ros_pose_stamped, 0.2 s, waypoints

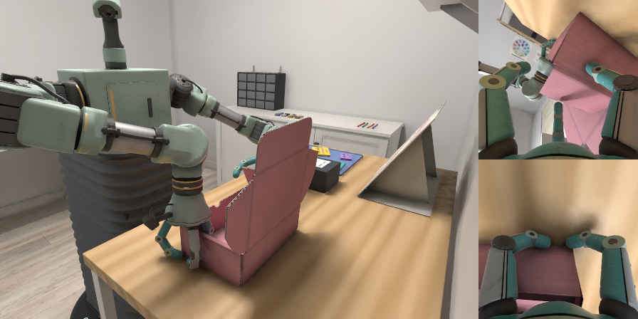R 496 -158 1, 7 -11 -99, -87 48 -12, 26, tips 0 -22 133, 19 11 132, -17 10 129. L 491 83 103, 3 -96 -29, 50 26 -83, 96, tips 0 56 147, 49 -28 147, -49 -28 147. Base. Camera 879 -479 396, -58 74 -33, 79 62 1
right_pose: {position: {x: 0.4965, y: -0.1582, z: 0.0007}, orientation: {x: -0.505, y: 0.860, z: -0.067, w: 0.003}}
right_gripper: {position: 0.0262}
right_thumb: {thumb_x: 0.0000, thumb_y: -0.0220, thumb_z: 0.1328}
right_index: {index_x: 0.0189, index_y: 0.0113, index_z: 0.1322}
right_middle: {middle_x: -0.0167, middle_y: 0.0097, middle_z: 0.1288}
left_pose: {position: {x: 0.4913, y: 0.0833, z: 0.1030}, orientation: {x: 0.197, y: 0.778, z: -0.573, w: 0.167}}
left_gripper: {position: 0.0964}
left_thumb: {thumb_x: 0.0000, thumb_y: 0.0563, thumb_z: 0.1466}
left_index: {index_x: 0.0488, index_y: -0.0278, index_z: 0.1467}
left_middle: {middle_x: -0.0487, middle_y: -0.0278, middle_z: 0.1469}
base: {forward: 0.0000, left: 0.0000, turn_left: 0.000}

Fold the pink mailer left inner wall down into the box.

right_pose: {position: {x: 0.4954, y: -0.1596, z: -0.0134}, orientation: {x: -0.506, y: 0.859, z: -0.076, w: -0.006}}
right_gripper: {position: 0.0451}
right_thumb: {thumb_x: 0.0000, thumb_y: -0.0217, thumb_z: 0.1324}
right_index: {index_x: 0.0187, index_y: 0.0113, index_z: 0.1321}
right_middle: {middle_x: -0.0427, middle_y: 0.0216, middle_z: 0.1418}
left_pose: {position: {x: 0.4950, y: 0.0753, z: 0.0926}, orientation: {x: 0.158, y: 0.815, z: -0.535, w: 0.158}}
left_gripper: {position: 0.0972}
left_thumb: {thumb_x: 0.0000, thumb_y: 0.0569, thumb_z: 0.1467}
left_index: {index_x: 0.0492, index_y: -0.0279, index_z: 0.1467}
left_middle: {middle_x: -0.0491, middle_y: -0.0279, middle_z: 0.1469}
base: {forward: -0.0001, left: 0.0001, turn_left: 0.000}
